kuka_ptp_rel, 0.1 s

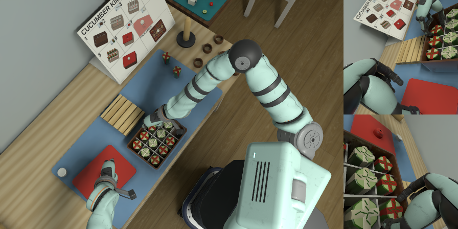R joints 133 38 -135 109 -157 18 -76, 531 -23 79, 7 1 -100, 70 71 6, 23, tips 13 14 105, 13 63 105, 6 38 52. L joints 108 86 -95 120 101 -47 33, 514 201 160, 0 0 -100, -77 64 0, 28, tips 13 -11 104, 12 -67 105, 5 -36 62. Torso joints 170. Base. Camera 300 165 1105, 18 -26 -95, -80 -60 1

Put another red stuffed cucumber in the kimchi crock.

R: PTP_REL {A1 0.86, A2 2.05, A3 -0.56, A4 0.49, A5 4.83, A6 -0.50, A7 -4.11}
R: GRIP(27.6)
R: SET_middle({middle_x 0.0, middle_y -1.0, middle_z 2.1})
L: PTP_REL {A1 -0.15, A2 -0.14, A3 -0.07, A4 -0.05, A5 -0.21, A6 0.12, A7 0.07}
SET_torso({t1 0.9})
